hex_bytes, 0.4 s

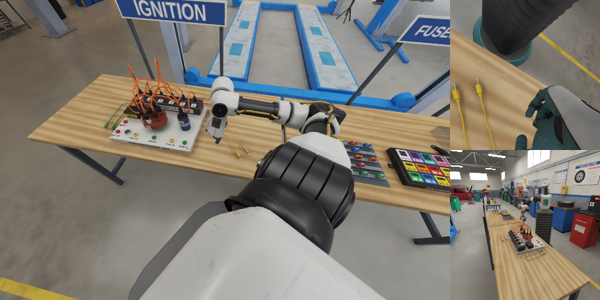R -7 519 447, 10 84 53, -35 52 -78, 18, tips 17 23 107, 17 68 108, 7 44 74, -10 40 66, -22 39 60. Base. Head -50 55. Camera 664, 1 83 56, 100 -1 0

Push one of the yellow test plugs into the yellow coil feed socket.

B58772A7B495CADA4ADAD80281B7F17F97F28037F38007FF8018007F27FE8007F3800800800800800
